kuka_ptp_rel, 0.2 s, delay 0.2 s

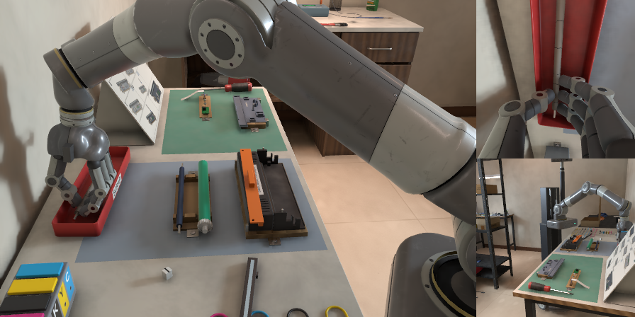R joints -4 54 -20 64 4 74 116, 775 -58 37, 7 9 -99, -91 -40 -10, 4, tips 0 -14 175, 30 13 177, 0 13 177, -30 14 177. Torso joints 682. Camera 219 455 547, 32 -80 -51, -92 -38 2

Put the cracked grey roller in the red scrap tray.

PTP_REL {A1 0.01, A2 0.06, A3 0.01, A4 -0.06, A5 0.01, A6 -0.01, A7 0.01}
GRIP(0.0)
SET_thumb({thumb_x 0.0, thumb_y -14.4, thumb_z 9.8})
SET_index({index_x 0.0, index_y 7.9, index_z 3.2})
SET_middle({middle_x 0.0, middle_y 7.4, middle_z 3.5})
SET_ring({ring_x 0.0, ring_y 7.4, ring_z 3.6})
